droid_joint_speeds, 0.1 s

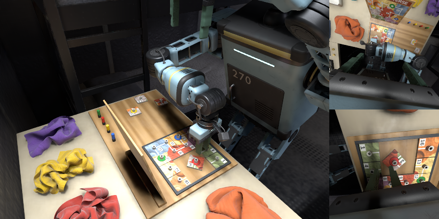R joints 101 5 -91 99 80 -90 -4, 386 55 63, 0 0 -100, 99 13 0, 28. L joints 149 0 -82 58 121 -115 68, 432 -19 479, 0 0 -100, 0 -100 0, 110. Torso joints 455. Base. Camera 786 416 637, -43 -67 -61, -84 54 1

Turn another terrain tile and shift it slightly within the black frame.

[-0.03, -0.10, 0.06, -0.42, -0.01, -0.01, 0.79, 0.75, 0.00, -0.01, 0.00, -0.01, 0.00, 0.00, 0.00, 0.00, -0.001, 0.000, 0.000, 0.00]
